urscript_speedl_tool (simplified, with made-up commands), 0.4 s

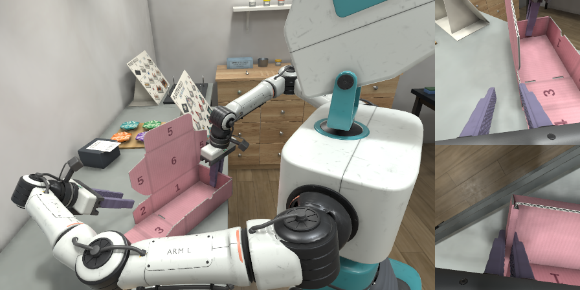R -36 597 826, -14 98 11, -64 0 -77, 9. L -301 534 662, 49 62 61, 77 1 -63, 44. Base. Camera 625, -2 48 88, 100 4 0

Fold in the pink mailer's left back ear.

right: speedl(in_tool([-0.002, -0.001, 0.000, 0.00, 0.00, 0.00]), a=5)
right: rq_move(255)
left: speedl(in_tool([-0.050, 0.000, 0.110, -0.02, -0.08, -0.02]), a=5)
left: rq_move(129)
set_base([0.000, 0.000, 0.000])
